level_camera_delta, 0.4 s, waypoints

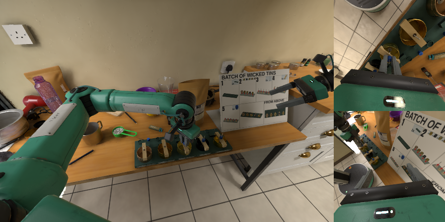R 448 284 443, -72 64 27, 35 0 94, 100. L 76 443 350, 10 99 9, -66 0 75, 12. Base. Head 18 38. Camera 517, 0 62 79, 100 0 0

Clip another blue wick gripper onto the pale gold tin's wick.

R500500500500500500500 L500500500500499501514 B500500500 E499500
